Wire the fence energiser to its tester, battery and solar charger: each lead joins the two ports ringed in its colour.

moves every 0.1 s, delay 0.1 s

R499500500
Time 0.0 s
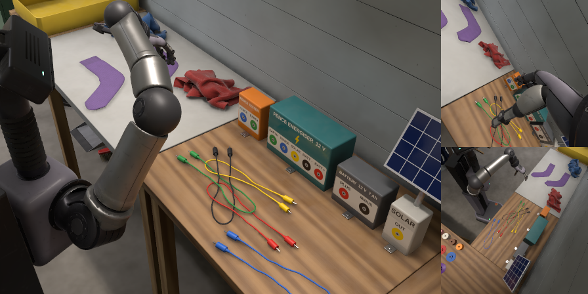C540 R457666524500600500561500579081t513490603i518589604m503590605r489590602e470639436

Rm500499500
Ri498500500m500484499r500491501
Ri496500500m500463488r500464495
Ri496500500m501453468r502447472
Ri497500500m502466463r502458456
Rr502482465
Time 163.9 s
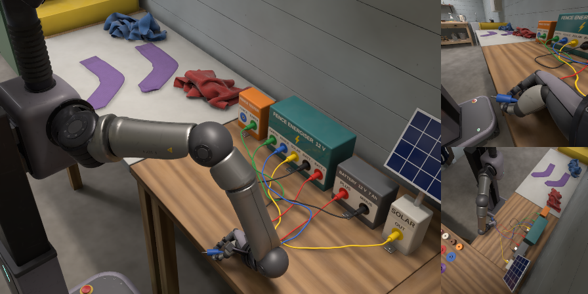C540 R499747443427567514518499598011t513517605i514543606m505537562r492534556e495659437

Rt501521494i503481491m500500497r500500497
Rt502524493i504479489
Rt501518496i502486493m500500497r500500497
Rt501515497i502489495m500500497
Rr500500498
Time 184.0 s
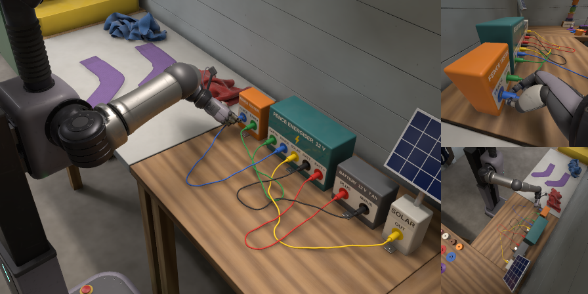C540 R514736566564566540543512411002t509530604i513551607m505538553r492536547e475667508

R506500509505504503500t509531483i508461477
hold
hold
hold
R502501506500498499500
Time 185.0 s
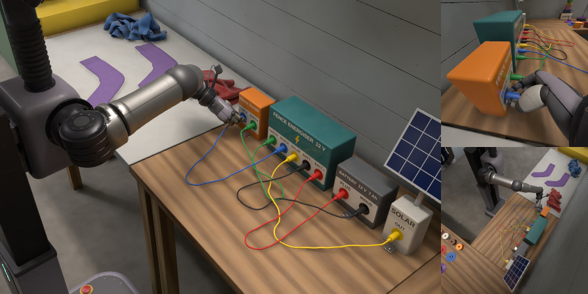C540 R516736567564566540542514410004t509529603i514553606m505537558r492534551e475668508

R488501489498490489500t505492501i498504499r500499505
R483502487499489487500i499502500r500499504
R482502486499489486500t500499500
R485502488499490488500t499501500i500499500
R489501492499493491500t499502500
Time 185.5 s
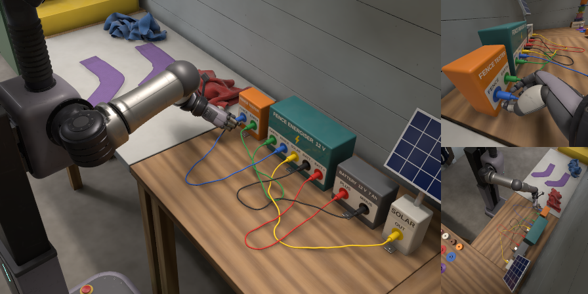C540 R512737563567557547555504417014t514521604i512557605m506537562r492534558e476665507

R493500495r500500499
Rr500500498
R498500499500499499500
hold
hold
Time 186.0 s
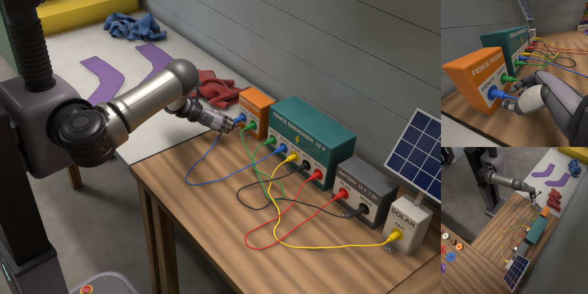C540 R510737562568553550559500420012t513522604i512556605m506537562r492534556e475664508

hold
R500499501t499504500i500497500
R501499501
Rt500504500i500497500
R501499501t500504500i500496500
Rt500504500
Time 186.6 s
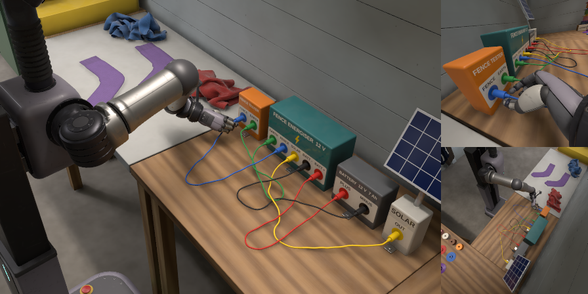C540 R510737562568553551560500420007t512526604i513553605m506537562r492534556e475664508

R500499501500501500500t500504500i500496500
R501499503501503501500t500504500i500496500
R503499505502505501500t500499500i500496500
R505499508503508502500t500499500i500496500
R506499509504510503500t501505499i501496499
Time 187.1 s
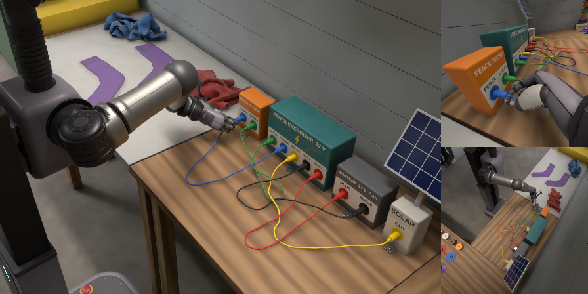C540 R511737563569553549557502418000t512530605i513548605m505537562r492534556e475665508

R507499511505511503500t502509498i501493498m500500499r500500498
R510499513506511503500i501493497m500500498
R511499514505509502500r500500498
R513500514504507501500t503506498i502491497m500500498r500501498
R513500513
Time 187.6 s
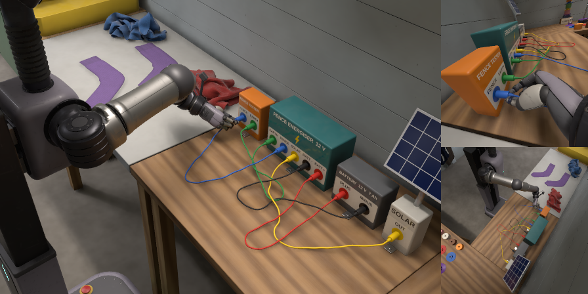C540 R511737564573554542545509411000t509534603i513552606m506537560r492534554e473668510

hold
hold
hold
hold
R511501506500496499500i502486497
R508502502498493498500t504495501i501493498r500499500
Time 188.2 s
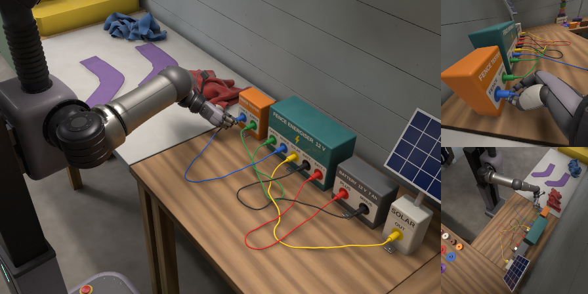C540 R511736565574554540541510410000t509536602i512555606m506537559r492535552e472670511

R506502498497491497500t504482503i501506500m500500502r500499502
R501500494497490497500t505474503i501514499r500499503
R492490488497492498500t503477501i500516499
R483476483t501487500i500510499m500500502r500500502
R474460478
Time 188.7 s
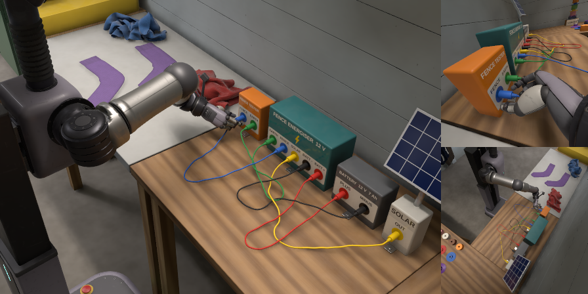C540 R512736565571553545550506414026t513513605i513567606m506537561r492534555e475666509

R465449474
R458446470
R455448468
R460458471
R469468477e491468490
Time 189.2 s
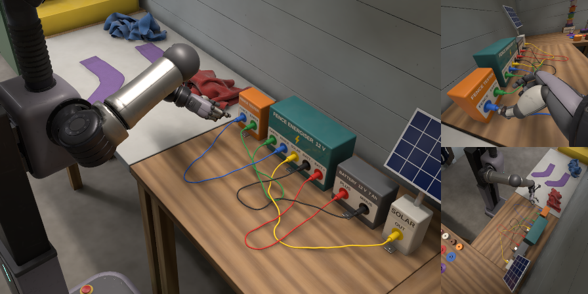C540 R500719555571553547552505415033t513508605i513570605m506537563r492534556e476649503

R481481486e490478496
R490490493
hold
hold
hold
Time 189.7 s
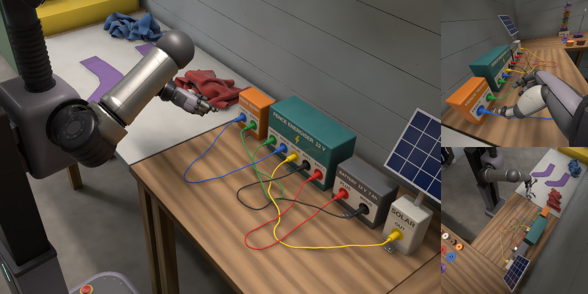C540 R492711549571553546552505415033t513508605i513570605m506537563r492534556e474641500

hold
hold
hold
hold
hold
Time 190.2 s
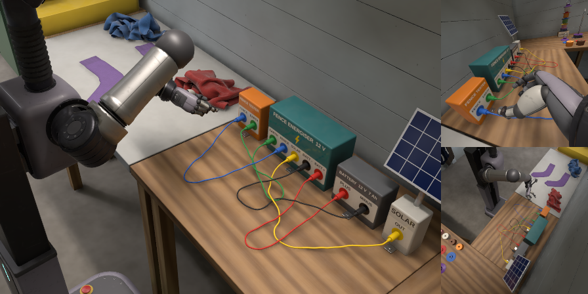C540 R492711549571553546552505415033t513508605i513570605m506537563r492534556e474641500

hold
hold
hold
hold
hold
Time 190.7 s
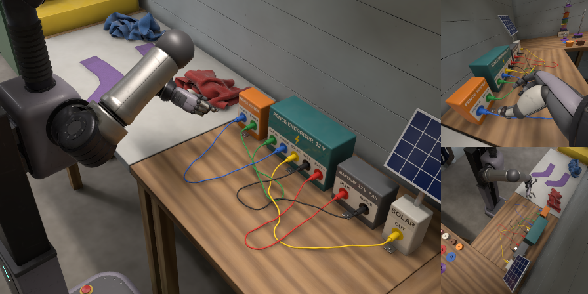C540 R492711549571553546552505415033t513508605i513570605m506537563r492534556e474641500

done
